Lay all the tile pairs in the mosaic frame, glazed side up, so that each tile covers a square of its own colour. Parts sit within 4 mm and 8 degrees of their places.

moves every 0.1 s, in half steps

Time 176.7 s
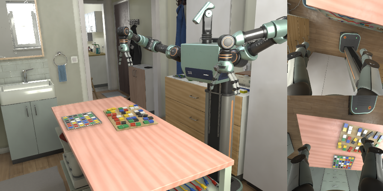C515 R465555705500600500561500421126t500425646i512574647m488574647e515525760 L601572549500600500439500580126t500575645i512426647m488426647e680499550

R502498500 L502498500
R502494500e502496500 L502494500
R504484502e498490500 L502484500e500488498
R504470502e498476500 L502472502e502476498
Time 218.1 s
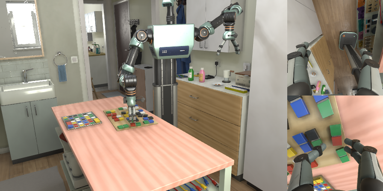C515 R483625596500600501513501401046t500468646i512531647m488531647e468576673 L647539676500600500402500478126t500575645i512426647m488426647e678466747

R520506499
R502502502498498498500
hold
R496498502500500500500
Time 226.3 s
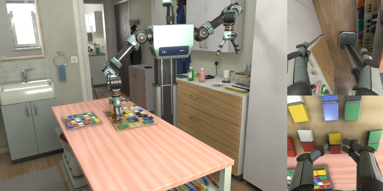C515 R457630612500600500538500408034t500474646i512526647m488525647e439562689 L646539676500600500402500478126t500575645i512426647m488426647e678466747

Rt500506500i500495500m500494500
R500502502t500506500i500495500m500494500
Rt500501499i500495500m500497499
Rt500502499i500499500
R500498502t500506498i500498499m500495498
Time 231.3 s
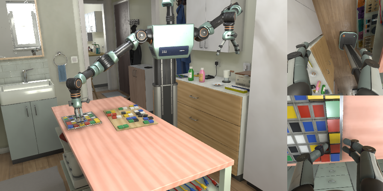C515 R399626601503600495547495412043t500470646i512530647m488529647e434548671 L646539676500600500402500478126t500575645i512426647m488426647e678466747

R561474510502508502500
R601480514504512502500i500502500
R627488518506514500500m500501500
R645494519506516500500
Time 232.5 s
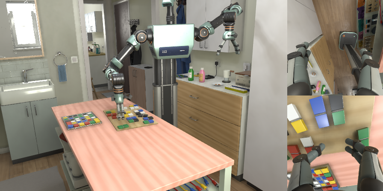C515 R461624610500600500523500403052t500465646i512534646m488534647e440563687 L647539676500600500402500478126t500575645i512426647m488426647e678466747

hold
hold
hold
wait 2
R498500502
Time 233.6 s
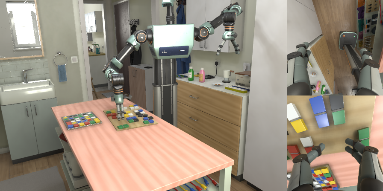C515 R461624610500600500524500403052t500465646i512534646m488534647e440563687 L646539676500600500403500478126t500575645i512426647m488426647e678466747

B472489511
B457484517
B450481519
B448480520
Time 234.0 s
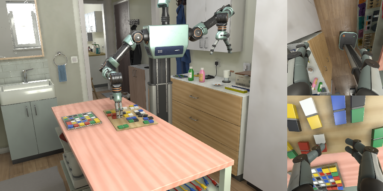C515 R456624622500600500528500404052t500465646i512534646m488534647e432563696 L638539698500600500404500473126t500575645i512426647m488426647e669467767

B453481518
B463485515
B478491509
hold
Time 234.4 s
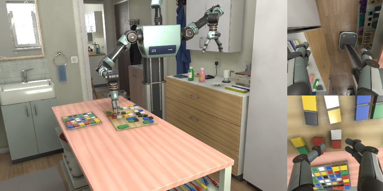C515 R451624631501600500532499405052t500465646i512534646m488534647e425563705 L630538714501600500405500469126t500575645i512426647m488426647e656465786

hold
hold
hold
hold
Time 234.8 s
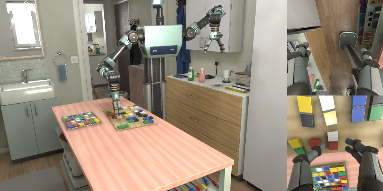C515 R453624629500600500532500405052t500465646i512534646m488534647e425563705 L632539711500600501405500469126t500575645i512426647m488426647e657465785

hold
hold
hold
hold
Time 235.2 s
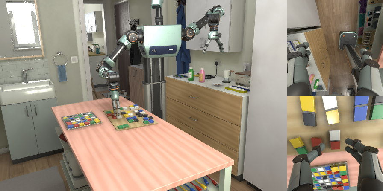C515 R452624630500600500532500405052t500465646i512534646m488534647e425563705 L631539712500600500405500470126t500575645i512426647m488426647e657466786

hold
R500504504t500503500i500498500m500497500
R499512508t500506500i500495500m500495500
R499520508m500495500
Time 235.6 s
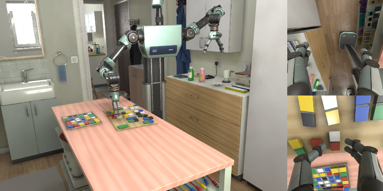C515 R452626630500600500532500405046t500468646i512531647m488531647e425564705 L631539712500600500405500470126t500575645i512426647m488426647e657466786

R502524504t500506500i500495500m500495500
R502522502500502500500t500506500i500495500m500495500
R500516500t500506500i500495500m500495500
Rt500506500i500495500m500495500
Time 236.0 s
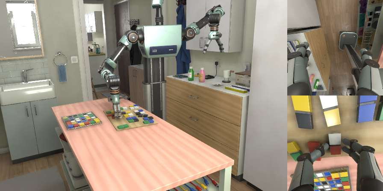C515 R452630630500600500531500405034t500475646i512526646m488526647e428566706 L631539712500600500405500470126t500575645i512426647m488426647e657466786

Rt500506500i500495500m500495500
Rt500506500i500495500m500495500
Rt500506500i500495500m500495500
Rt500503499i500499500m500498500
Rt500506497i500497498m500496498
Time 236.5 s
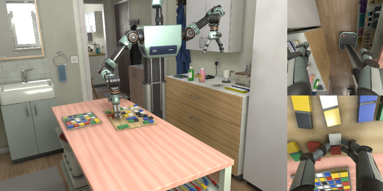C515 R452630631500600500531500405027t500479647i512523647m488523647e428567706 L631539712500600500405500470126t500575645i512426647m488426647e657466786

R500494502t500509496i500494498m500493498
R498486502t500510496m500493497
R494478500i500493498m500492498
R486472497500498500500
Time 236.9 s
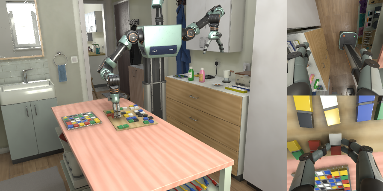C515 R452628630500600500531500405025t500480645i512523646m488523647e427565706 L631539712500600500405500470126t500575645i512426647m488426647e657466786

R461472487500496500500
R429476477500494500500
R396484465500492500500
R380492458498490498500
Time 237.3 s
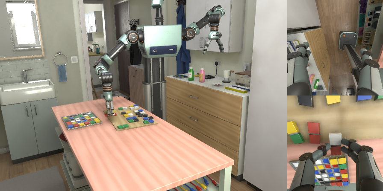C515 R439624626500600500535500406025t500480645i512523646m488523647e420557702 L631539712500600500405500470126t500575645i512426647m488426647e657466786

R369496454492490496500
R369498456484490493500
R370500458479490491500
R370500460475490490500
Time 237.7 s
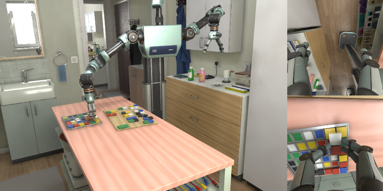C515 R412624616506599492541490410025t500480645i512523646m488523647e415548698 L631539712500600500405500470126t500575645i512426647m488426647e657466786

R390500465478492493500
R419500475486494497500
R457502485
R484502495
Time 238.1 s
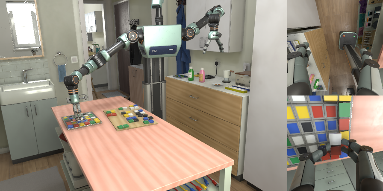C515 R393624609510598481545479413025t500480645i512522646m488522647e418547691 L631539712500600500405500470126t500575645i512426647m488426647e657466786

hold
hold
hold
hold
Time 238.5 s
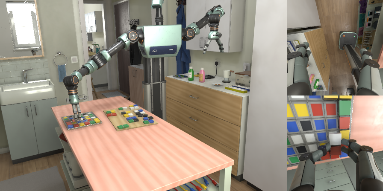C515 R393625609510598481545479413025t500480645i512522646m488522647e418547690 L631539712500600500405500470126t500575645i512426647m488426647e657466786

R502508502
R502518504
R502518504
R502512502
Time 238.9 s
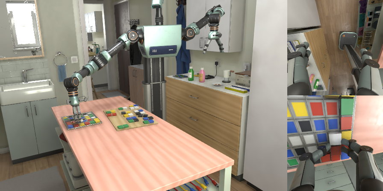C515 R393628609510598482545479413025t500480645i512522646m488522647e420548690 L631539712500600500405500470126t500575645i512426647m488426647e657466786

hold
R500500502
hold
hold
R502498502t500506498i500495499m500494498
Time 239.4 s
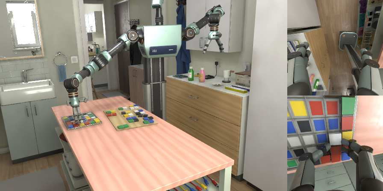C515 R393629609510598482545479413025t500480645i512523646m488522647e421549689 L631539712500600500405500470126t500575645i512426647m488426647e657466786

Rt500502500i500498500m500498500
R500496504t500499500i500501500m500501500
R500490504t500498500i500502500m500502500
R502480504t500497500i500504500m500504500
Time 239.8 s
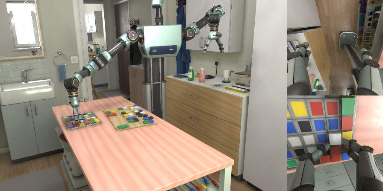C515 R393628609510598482545479413029t500478646i512524647m488524647e420548689 L631539712500600500405500470126t500575645i512426647m488426647e657466786

R506474504t500496500i500505500m500505500
R527472516t500492500i500506500m500505500
R554472529502500502500i500503500
R583480543506498502500
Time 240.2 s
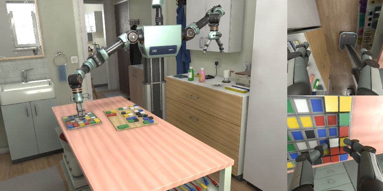C515 R401623613508598482545481413042t500471646i512529647m488529647e413545697 L631539712500600500405500470126t500575645i512426647m488426647e657466786

R603488553510498503500
R618494560512498505500
R628496564516498507500
R630498566518500507500
